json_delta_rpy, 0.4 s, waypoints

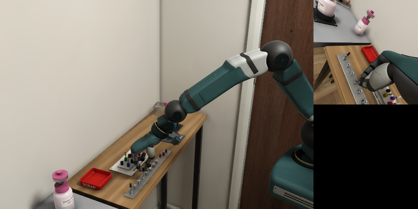R 484 449 52, 0 0 -100, 71 71 0, 0, tips 15 37 124, 16 55 125, 6 44 69. Camera -141 1071 661, 62 -69 -39, -74 -67 0

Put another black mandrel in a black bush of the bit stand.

{"arm": {"position": {"x": 21.2, "y": -1.4, "z": 45.6}, "rotation": {"roll": 0.0, "pitch": -0.1, "yaw": -1.0}, "thumb": {"thumb_x": 0.1, "thumb_y": 2.5, "thumb_z": -0.7}, "index": {"index_x": -0.1, "index_y": -2.2, "index_z": -0.7}, "middle": {"middle_x": -0.1, "middle_y": -0.2, "middle_z": 0.4}}}
